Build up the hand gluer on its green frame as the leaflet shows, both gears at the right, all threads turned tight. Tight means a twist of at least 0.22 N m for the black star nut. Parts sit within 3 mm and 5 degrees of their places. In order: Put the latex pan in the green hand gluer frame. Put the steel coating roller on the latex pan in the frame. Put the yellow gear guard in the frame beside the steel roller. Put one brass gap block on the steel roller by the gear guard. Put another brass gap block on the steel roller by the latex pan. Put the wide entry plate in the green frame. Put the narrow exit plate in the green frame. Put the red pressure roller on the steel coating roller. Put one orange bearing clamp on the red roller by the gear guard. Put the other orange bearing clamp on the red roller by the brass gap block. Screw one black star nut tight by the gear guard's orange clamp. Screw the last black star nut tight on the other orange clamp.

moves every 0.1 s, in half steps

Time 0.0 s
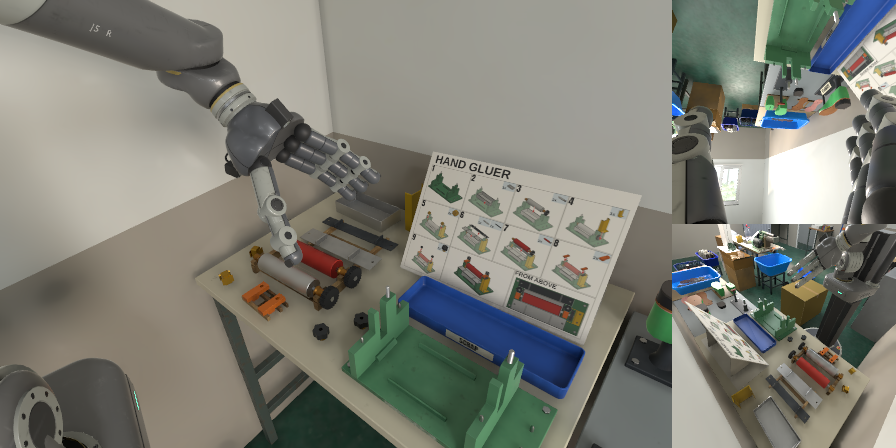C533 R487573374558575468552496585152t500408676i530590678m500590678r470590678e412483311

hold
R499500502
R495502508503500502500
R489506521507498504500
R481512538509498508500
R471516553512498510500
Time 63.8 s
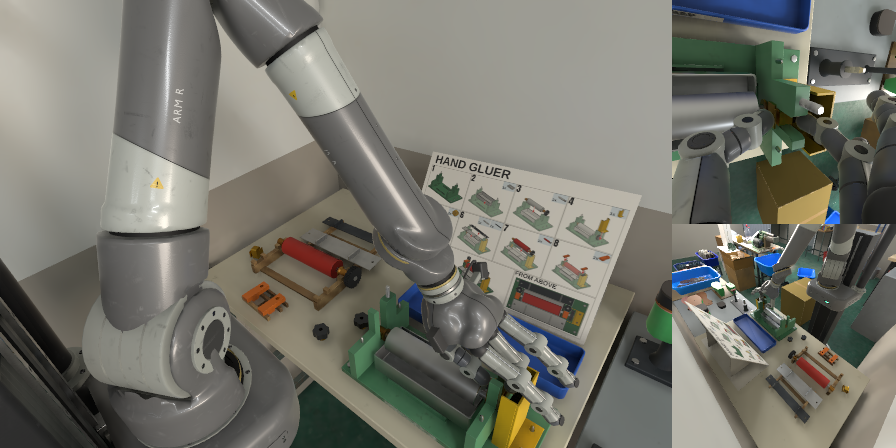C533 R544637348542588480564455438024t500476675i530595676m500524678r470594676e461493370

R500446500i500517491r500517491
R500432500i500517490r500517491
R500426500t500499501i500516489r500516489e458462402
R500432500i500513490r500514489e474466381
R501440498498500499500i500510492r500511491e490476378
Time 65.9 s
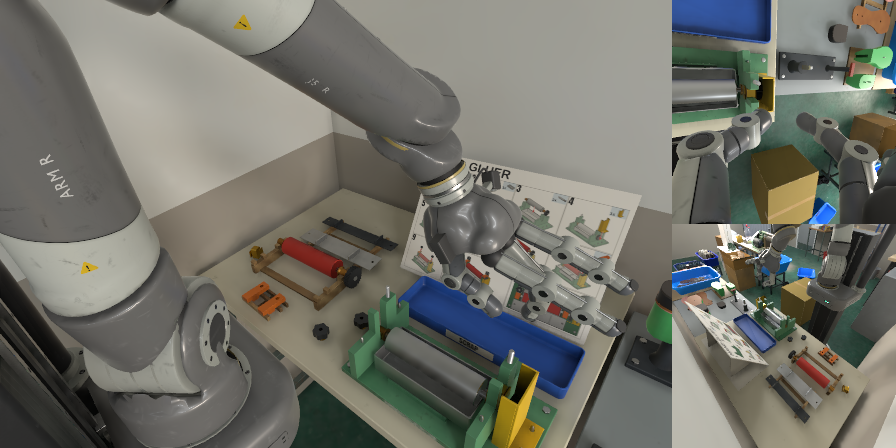C533 R545598348543588480564455438026t500474676i530624657m500524678r470625657e449484312

R498496499501500498500e490498505
R501494498e490498505
R501494498e490498508
R500494500e490498508
R500494500499500497500e488498507
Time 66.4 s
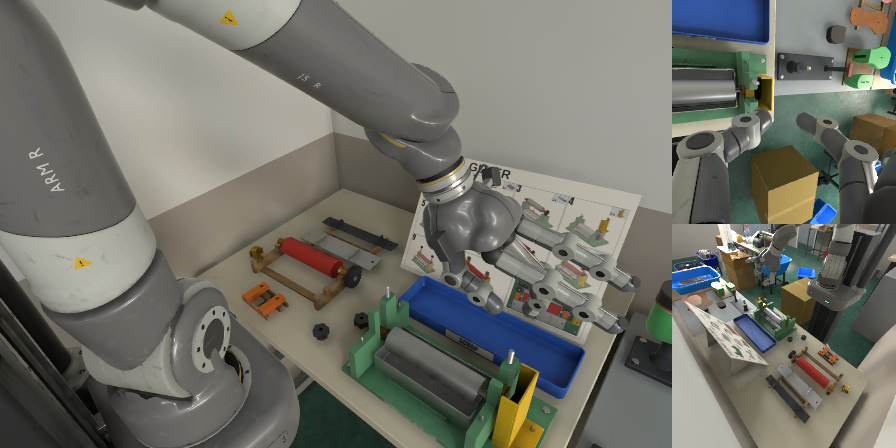C533 R545597348544588480564454438026t500474676i530624657m500524678r470625657e446483313

R500494500e489498510
R500494500e488498511
R500494500e487498513
R500496500e489498514
R500496500501500498500e490498512
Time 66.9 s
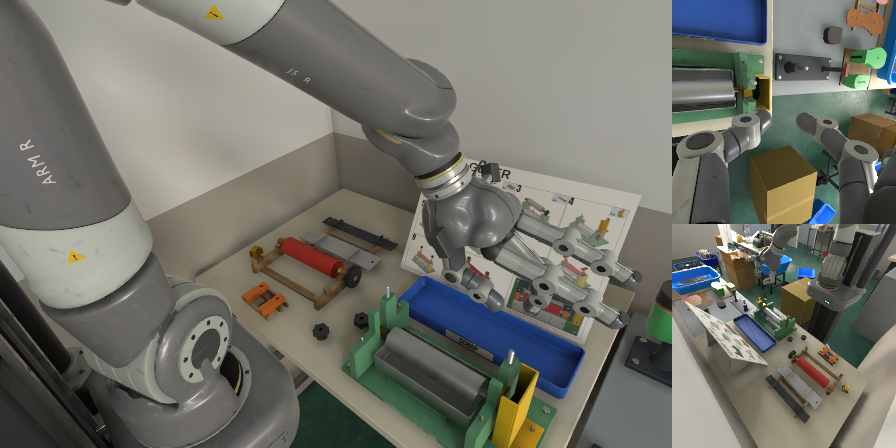C533 R545595348545587480563454438026t500474676i530624657m500524678r470625657e443483317

Re490498512
R501498498498500499500
Re492500516
R500500500
Re494498517
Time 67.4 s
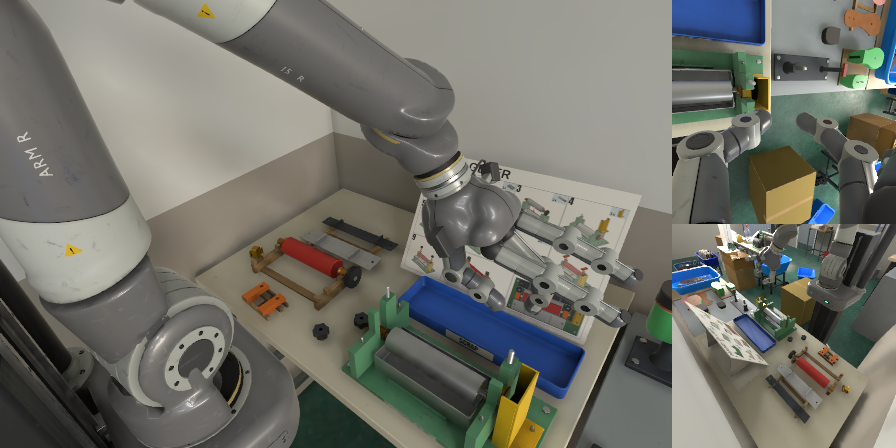C533 R545595348545587480563453438026t500474676i530624657m500524678r470625657e441482320

R500502500
R500506500e496500517
R499504502499500502500e495500518
R500504500e498500515
R500504500e499500513
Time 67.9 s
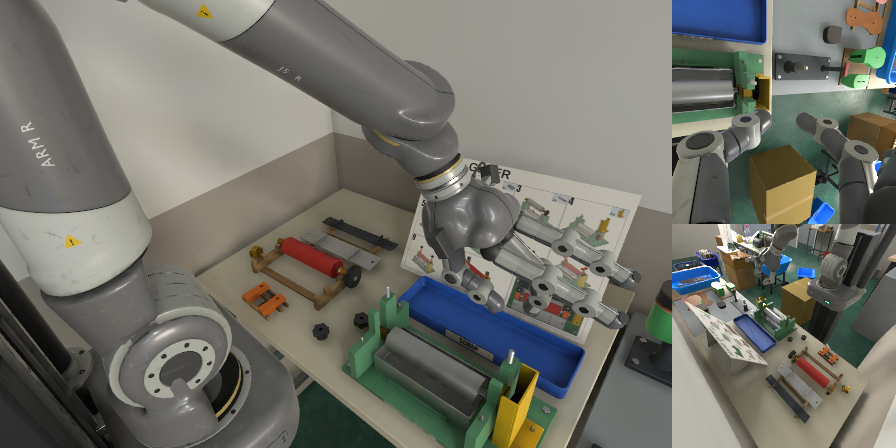C533 R545596348545587479563453438026t500474676i530624657m500524678r470625657e440482325

R500506500e500498512
R500506500501500503500e502498511
R500506500e502500511
R500506500e501500510
R500504500e500500507
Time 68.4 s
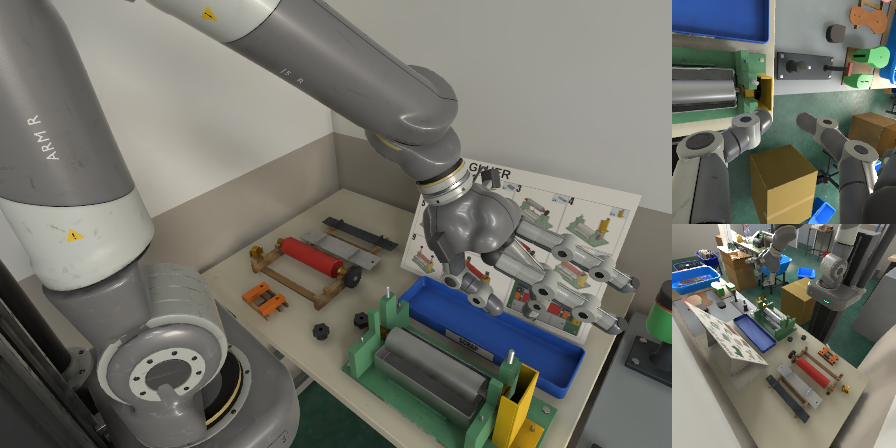C533 R545598348544588479564454438026t500474676i530624657m500524678r470625657e440482328

R500504500e501500506
R500504500501500503500e501500506
R500504500e501500506
R500504500
hold
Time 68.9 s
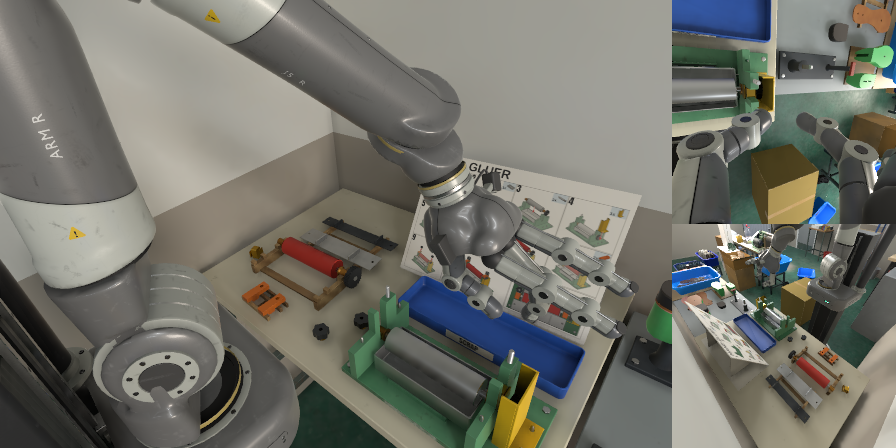C533 R545599348543588480564455438026t500474676i530624657m500524678r470625657e440482329

hold
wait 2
B498500504
B490500517
B479499534
R494498498 B472499545
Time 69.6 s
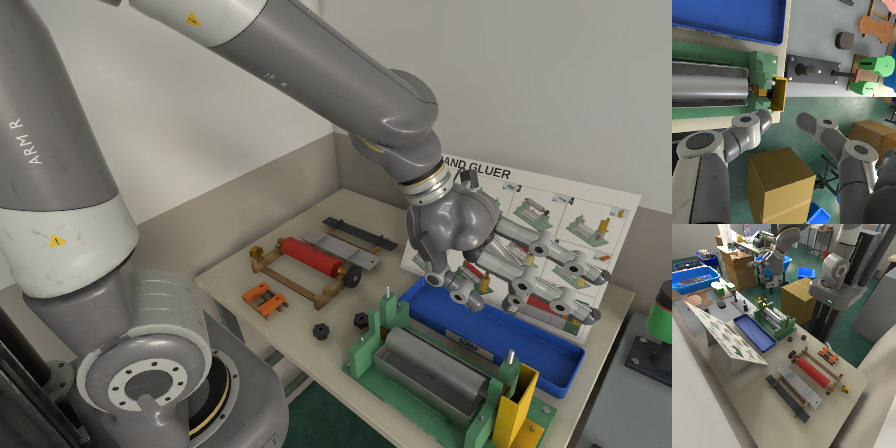C533 R538599353544588483569455444026t500474676i530624657m500524678r470625657e437482327

B470499545
B475499538
B485500524
hold
hold
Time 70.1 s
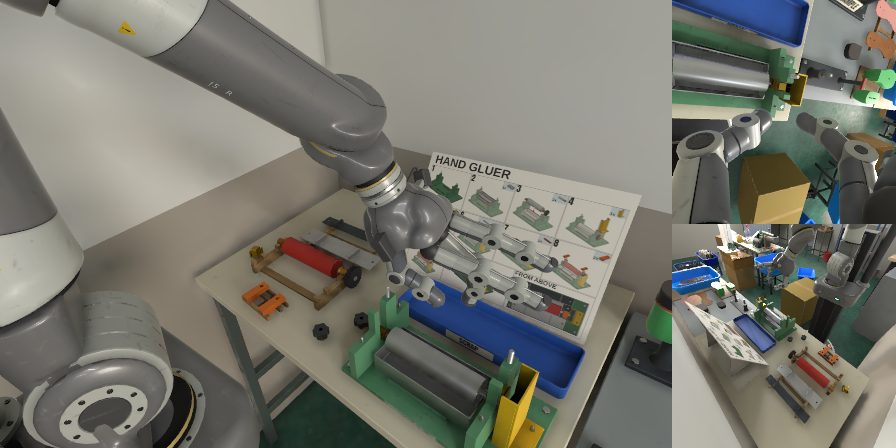C533 R528599356546588487574455450026t500474676i530624657m500524678r470625657e428482319

hold
hold
hold
R503500499
hold
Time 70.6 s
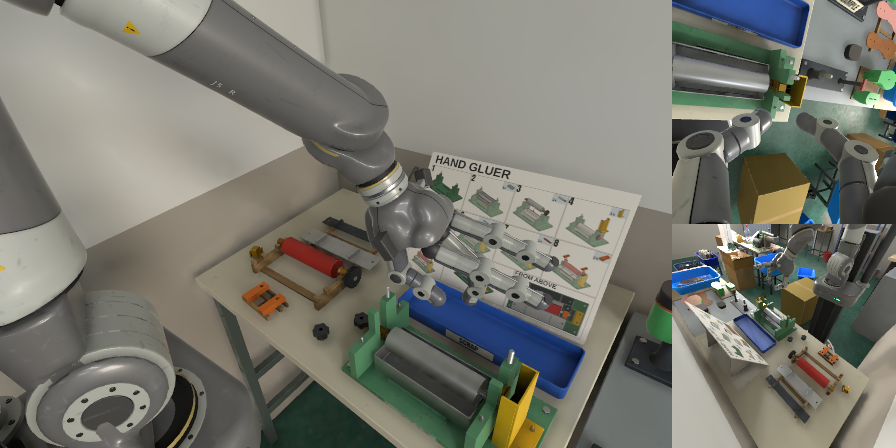C533 R528599356545588487574455450026t500474676i530624657m500524678r470625657e429482319

hold
hold
Rt500498501i500499501m500502500r500498501
Rt500483505i500492507m500517504r500491507
Rt500459506i500480514m500540505r500480514
Rt500444501i500472518m500548502r500474517
